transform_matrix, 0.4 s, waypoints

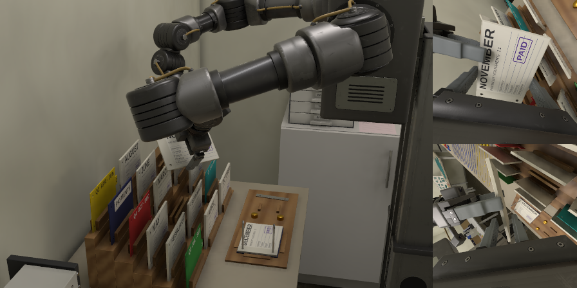R 476 -49 302, -46 57 -68, 42 -53 -73, 29. L 481 8 271, 43 -53 -73, -48 55 -69, 104. Base. Camera 101 1290 830, 21 -90 -38, -98 -22 0
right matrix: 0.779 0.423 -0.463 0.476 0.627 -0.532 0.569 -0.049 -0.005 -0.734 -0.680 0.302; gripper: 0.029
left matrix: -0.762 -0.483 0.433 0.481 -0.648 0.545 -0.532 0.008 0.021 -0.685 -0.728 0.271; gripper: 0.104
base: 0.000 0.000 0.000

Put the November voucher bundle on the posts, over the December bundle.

right matrix: 0.779 0.423 -0.462 0.485 0.627 -0.531 0.570 -0.061 -0.004 -0.734 -0.679 0.316
left matrix: -0.738 -0.523 0.427 0.472 -0.674 0.537 -0.506 0.009 0.035 -0.661 -0.749 0.265; gripper: 0.096
